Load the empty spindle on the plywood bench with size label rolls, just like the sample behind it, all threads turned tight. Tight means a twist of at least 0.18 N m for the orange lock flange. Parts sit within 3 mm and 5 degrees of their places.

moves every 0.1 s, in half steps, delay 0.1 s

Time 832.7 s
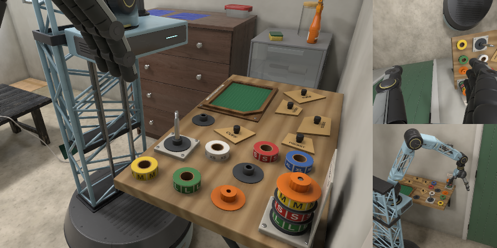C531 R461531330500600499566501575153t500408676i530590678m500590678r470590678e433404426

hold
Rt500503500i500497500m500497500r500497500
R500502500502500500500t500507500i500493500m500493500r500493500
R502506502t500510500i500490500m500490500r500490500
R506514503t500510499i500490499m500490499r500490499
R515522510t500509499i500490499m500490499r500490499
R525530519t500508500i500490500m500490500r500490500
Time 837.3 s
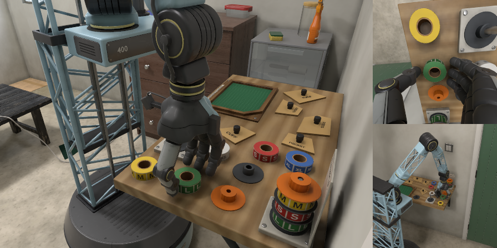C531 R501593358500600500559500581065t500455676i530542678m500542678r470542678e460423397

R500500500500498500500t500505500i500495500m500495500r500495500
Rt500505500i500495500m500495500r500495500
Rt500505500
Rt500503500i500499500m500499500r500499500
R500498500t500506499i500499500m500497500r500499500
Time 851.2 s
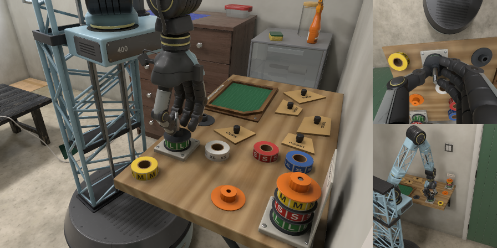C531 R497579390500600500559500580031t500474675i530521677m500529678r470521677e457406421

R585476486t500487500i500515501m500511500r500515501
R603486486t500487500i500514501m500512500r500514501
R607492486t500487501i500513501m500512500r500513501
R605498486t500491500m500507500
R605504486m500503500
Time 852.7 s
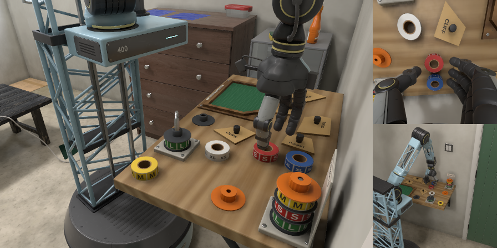C531 R549583383500600500559500580067t500454676i530543678m500544678r470543678e485421410

hold
R498502500
R498510500
R496528499
R496542499
R498542498
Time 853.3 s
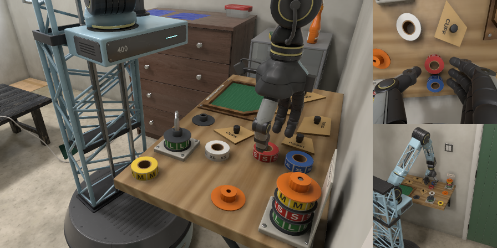C531 R549585383500600500559500580067t500454676i530543678m500544678r470543678e486423409

R498532500
R500518500
R500510500
hold
hold
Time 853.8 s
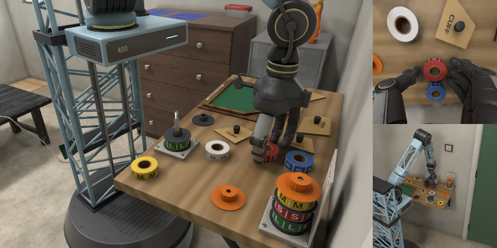C531 R549593383500600500559500580067t500454676i530543678m500544678r470543678e490427406

hold
Rt500503500i500496500m500496500r500496500
Rt500505500i500495500m500495500r500495500
R500500500500498500500i500495500m500495500r500495500
Rt500505500i500495500m500495500r500495500
Rt500505500m500495500
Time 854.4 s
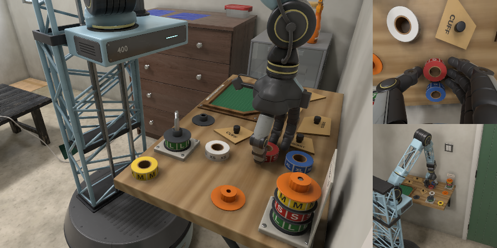C531 R549593383500600500559500581058t500458676i530538678m500540678r470538678e490427406

Rt500502500i500498500m500499500r500498500
Rt500506499i500497499m500497499r500497499
R500498500t500509498i500495499m500495499r500495499
R500496500t500510498m500494499
R498490500i500495499m500492498r500495499
R490474501t500506499i500497500m500492499r500497500
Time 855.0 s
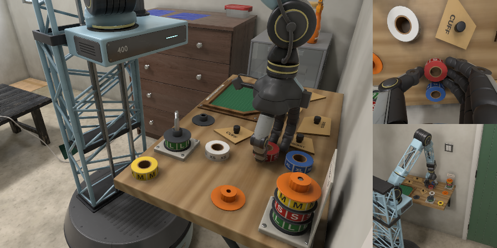C531 R549592383500600500559500581053t500463675i530532678m500539678r470532678e490427406

R478458503t500504500i500499500m500492499r500499500
R452442506t500502500i500501500m500493499r500501500
R427434512t500501500i500502500m500494499r500502500
R409434514t500501500
R403438515t500501500i500502501r500502501
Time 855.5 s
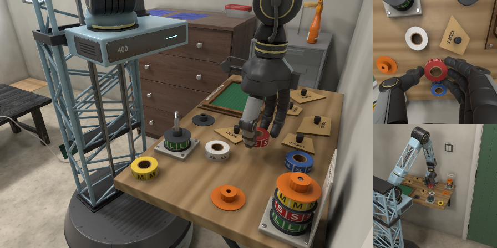C531 R539581384500600500559500581053t500463676i530531677m500539678r470531677e479417412

R401444515t500501500m500495500
R397446516t500501500
R395448516502502502500
R397452514m500496499
R407464513t500501500
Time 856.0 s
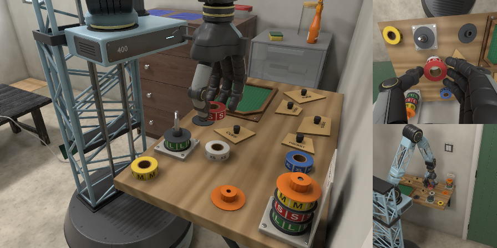C531 R513566388500600499559500581054t500461676i530533678m500538679r470533678e458404428

R419476513i500501500r500501500
R445494509
R468508504
R488512500
R496508501
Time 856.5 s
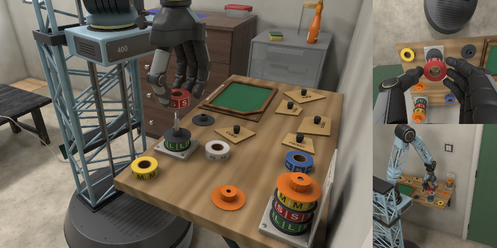C531 R495562390500600500559500581054t500461676i530534678m500538678r470534678e449399439

hold
R500500500i500499500r500499500
hold
hold
hold
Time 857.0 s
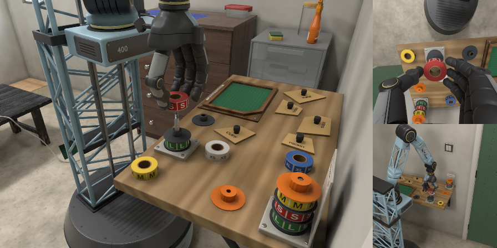C531 R495563390500600500559500581054t500461676i530533678m500538678r470533678e450399438

R502502500
R502506500
R502516500i500501500r500501500
R502530498m500497500
R502550498
R500566500
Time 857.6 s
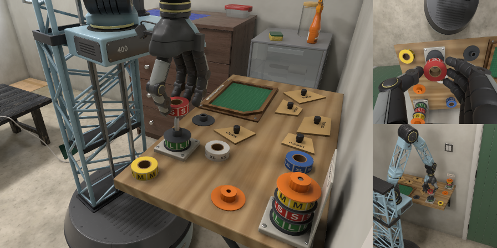C531 R495568390500600500559500581054t500461676i530533678m500538679r470533678e451400434

R500564500
R500550500
R500536500
R500528500t500502499
R500518500
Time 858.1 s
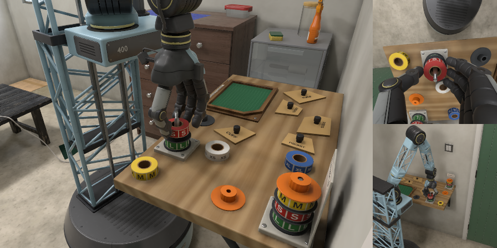C531 R495581390500600501559500581054t500461676i530534678m500538679r470534678e457407421

R500510500
Rt500503499i500499499m500496499r500499499
hold
Rt500504499m500495499
Rt500505499i500499500r500499500
hold
Ri500499500r500499500
Rt500503500m500497500
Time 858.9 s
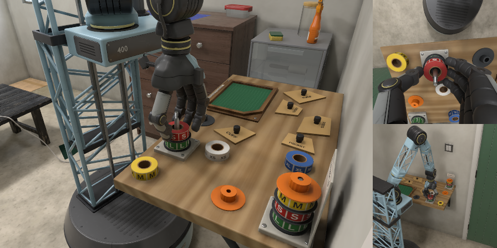C531 R495583390500600500559500581054t500462676i530532677m500538679r470532677e459408418

Rt500501500i500501500m500499500r500501500
R500498500t500499500m500501500
Rt500499500i500502500r500502500
R500496500t500498500i500502500m500501500r500502500
R500494500i500502500m500501500r500502500
R500486500t500495500i500504500m500504500r500504500
R500470502t500493500i500509500m500506500r500509500
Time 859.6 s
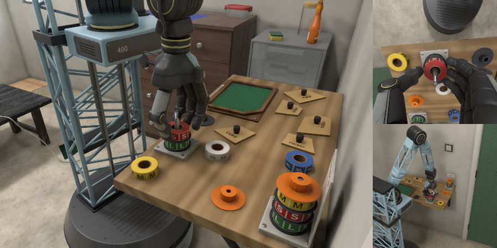C531 R495582390500600500559500581057t500460676i530534678m500540679r470534678e459408419

R503448508t500495500i500509500m500504499r500509500
R511426519
R521424537502500502500
R535446564
R544478583502500502500
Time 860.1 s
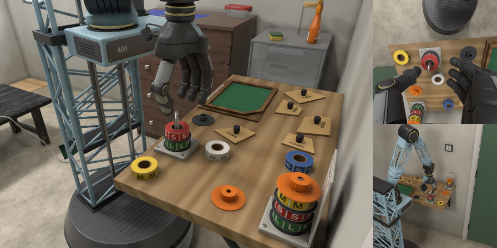C531 R498567396499600500559500580067t500455676i530543678m500544678r470543678e453401434

R546510589502500502500
R546532587503500504500
R543550581e545520460
R538556574502500502500e547526445
R528556559
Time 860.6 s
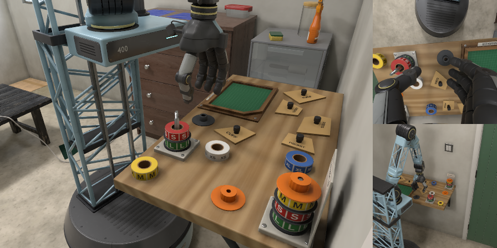C531 R510573418497600501559501580067t500455676i530544678m500544678r470544678e461400438

R522550543
R513540524
R504526512
R500514502
hold
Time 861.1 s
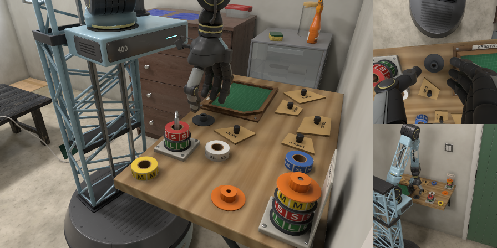C531 R513583426497600502559500580067t500455676i530544678m500544678r470544678e474406430

hold
hold
hold
R498504498t500501500i500499500m500499500r500499500
R497510496t500504500i500496500m500496500r500496500
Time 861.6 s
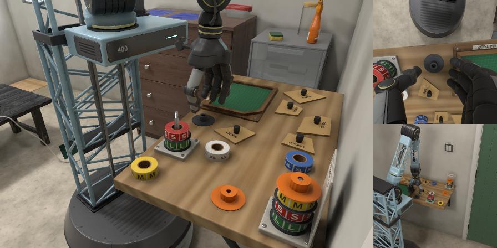C531 R514583426497600502559500580067t500455676i530544678m500544678r470544678e475406429

R497526496t500508500i500493500m500492500r500493500
R497538496t500511500i500490500m500490500r500490500
R498540498t500512500i500489500m500488500r500489500
R498532500t500507500i500494500m500494500r500494500
R498518500i500499500m500499500r500499500
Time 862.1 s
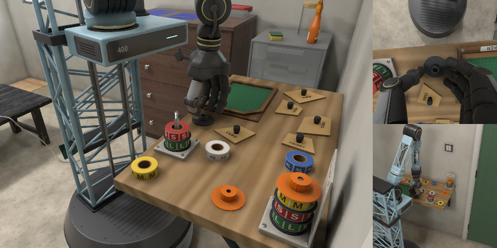C531 R513591425497600503560500580044t500466676i530532678m500533678r470532678e482411426

R500508500i500500501m500500501r500500501
Rt500503500i500497500m500496500r500497500
Ri500496500r500496500
Rt500501500i500499500m500499500r500499500
Rt500505499i500498500m500498500r500498500
